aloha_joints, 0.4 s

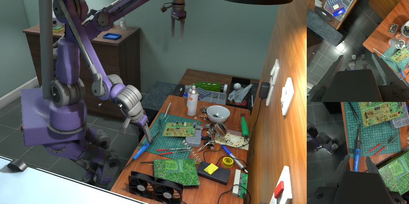R joints 64 3 135 29 88 -97, 170 -440 84, 29 18 -94, 53 -85 0, 46. L joints -21 43 51 -4 81 22, 541 -34 328, 0 0 -100, 0 -100 0, 80. Torso joints 225. Camera -138 -1190 763, 36 76 -54, 91 -42 1
[-0.372, 0.747, 0.892, -0.064, 1.407, 0.377, 1.00, 1.111, 0.048, 2.352, 0.504, 1.531, -1.701, 0.58, 0.225]

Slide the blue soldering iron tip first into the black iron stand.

[-0.371, 0.747, 0.891, -0.064, 1.407, 0.377, 1.00, 1.100, 0.169, 2.513, 0.504, 1.524, -1.687, 0.58, 0.225]
